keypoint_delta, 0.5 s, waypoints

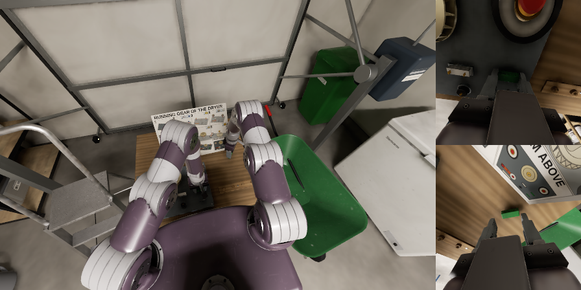R 77 844 544, 0 100 0, 37 0 93, 54. L -97 865 321, 0 100 0, 97 0 24, 43. Base. Camera 896, 0 82 58, 100 0 0

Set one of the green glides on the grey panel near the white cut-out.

R500499500 L500503500509500502489499498 B500500500
